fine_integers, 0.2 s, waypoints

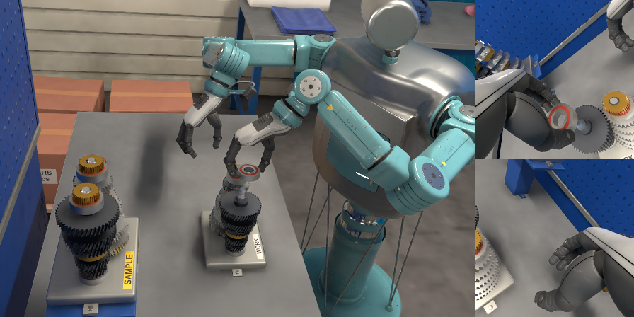R 569 -139 195, -13 14 -98, 98 -15 -15, 47, tips 14 16 124, 21 77 125, 4 78 125. L 588 53 261, 0 0 -100, -94 34 0, 41, tips 17 -19 124, 21 -75 125, 4 -75 124. Base. Camera 1175 693 879, -54 -62 -57, -79 60 10
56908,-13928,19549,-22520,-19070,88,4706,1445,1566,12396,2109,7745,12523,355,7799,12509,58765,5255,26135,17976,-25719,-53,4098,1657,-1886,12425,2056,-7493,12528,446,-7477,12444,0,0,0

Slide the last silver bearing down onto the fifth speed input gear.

58004,-18764,17773,-22020,-18637,191,4664,1472,1602,12394,2125,7717,12551,359,7829,12526,59325,4728,25735,17996,-25739,14,2597,1768,-4984,11528,1980,-5595,12106,513,-6343,12098,-4,-2,0
